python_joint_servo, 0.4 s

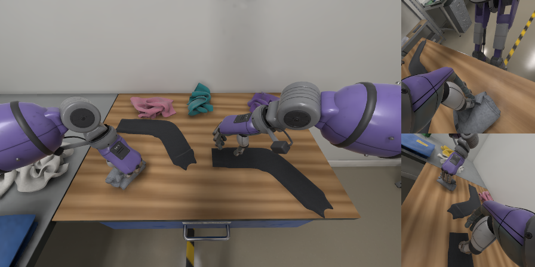R joints 99 56 -86 122 72 -49 8, 436 -83 914, 1 1 -100, 49 87 1, 35, tips 15 22 125, 21 71 125, 4 71 125, -13 72 121. L joints 84 63 -74 112 90 -76 -69, 391 230 847, 12 27 -95, 40 87 30, 0, tips 16 -40 125, 22 -53 126, 3 -46 125, -13 -47 122. Torso joints 426. Base. Head 0 50. Camera 165 0 1303, 64 0 -77, 0 -100 0
right.servo_j([1.735, 0.977, -1.503, 2.137, 1.250, -0.858, 0.137])
right.gripper.move(0.035)
right.move_thumb(0.015, 0.022, 0.125)
right.move_index(0.021, 0.071, 0.125)
right.move_middle(0.004, 0.071, 0.125)
right.move_ring(-0.013, 0.072, 0.121)
left.servo_j([1.465, 1.094, -1.286, 1.958, 1.573, -1.328, -1.210])
left.gripper.move(0.000)
left.move_thumb(0.016, -0.040, 0.125)
left.move_index(0.022, -0.053, 0.126)
left.move_middle(0.003, -0.046, 0.125)
left.move_ring(-0.013, -0.047, 0.122)
torso.move(0.426)
base.move(0.000, 0.000, 0.000)
head.move(-0.001, 0.871)

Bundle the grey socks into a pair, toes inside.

left.servo_j([1.439, 1.087, -1.285, 1.917, 1.612, -1.310, -1.286])
left.move_thumb(0.018, -0.071, 0.110)
left.move_index(0.019, -0.033, 0.117)
left.move_middle(0.005, -0.038, 0.120)
head.move(-0.002, 0.868)
